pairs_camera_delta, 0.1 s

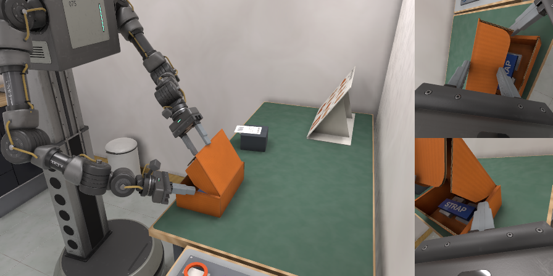R -51 164 980, 94 17 29, 20 41 -89, 0. L -22 28 1028, 53 83 -19, -63 53 57, 56. Base. Camera 1476, -3 -90 -43

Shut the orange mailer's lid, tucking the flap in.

R: position x=-1 y=+12 z=+6 rotation rx=-0.3 ry=-1.0 rz=+2.0 | L: position x=+1 y=+6 z=+1 rotation rx=+0.2 ry=-0.1 rz=+0.1 grip=-1 | base forward=+0 left=+0 turn_left=+0.0
